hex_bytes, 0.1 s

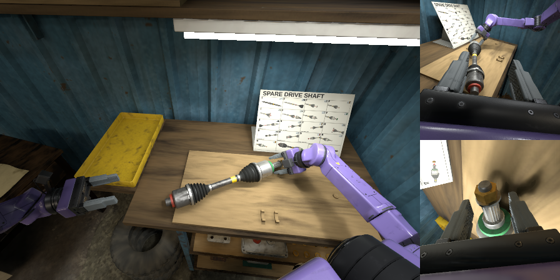R 289 663 509, -46 79 41, 29 57 -77, 56. L -277 474 279, 97 0 24, 24 2 -97, 62. Base. Head -23 45. Camera 716, 0 71 71, 100 0 0

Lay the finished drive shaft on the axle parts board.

8008037FB800800800668800800800800800800564800800800800800
